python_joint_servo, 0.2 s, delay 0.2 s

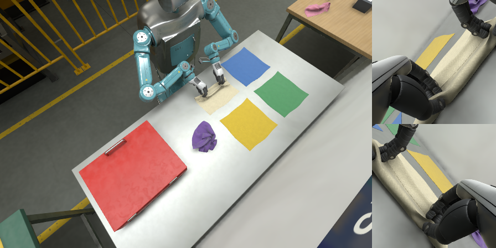R joints 77 35 -96 135 7 -91 85, 460 -74 23, 30 0 -95, 93 23 30, 6, tips 16 38 123, 21 60 125, 4 59 124. L joints 43 30 -62 135 -5 -91 55, 460 77 23, 31 -1 -95, -93 23 -30, 6, tips 16 -38 123, 21 -59 125, 4 -60 124. Torso joints 210. Base. Camera 924 -526 1039, -33 21 -92, 61 79 -4
right.servo_j([1.349, 0.614, -1.676, 2.348, 0.116, -1.582, 1.492])
right.gripper.move(0.006)
right.move_thumb(0.016, 0.038, 0.123)
right.move_index(0.021, 0.060, 0.125)
right.move_middle(0.004, 0.059, 0.124)
left.servo_j([0.748, 0.529, -1.081, 2.358, -0.081, -1.583, 0.953])
left.gripper.move(0.006)
left.move_thumb(0.016, -0.038, 0.123)
left.move_index(0.021, -0.059, 0.125)
left.move_middle(0.004, -0.060, 0.124)
torso.move(0.210)
base.move(0.000, 0.000, 0.000)

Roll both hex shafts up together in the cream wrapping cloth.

right.servo_j([1.348, 0.615, -1.678, 2.344, 0.118, -1.579, 1.490])
right.gripper.move(0.011)
right.move_thumb(0.015, 0.033, 0.125)
right.move_index(0.021, 0.060, 0.126)
right.move_middle(0.004, 0.060, 0.125)
left.servo_j([0.748, 0.529, -1.082, 2.353, -0.078, -1.581, 0.953])
left.gripper.move(0.009)
left.move_thumb(0.016, -0.035, 0.124)
left.move_index(0.021, -0.057, 0.124)
left.move_middle(0.004, -0.061, 0.125)
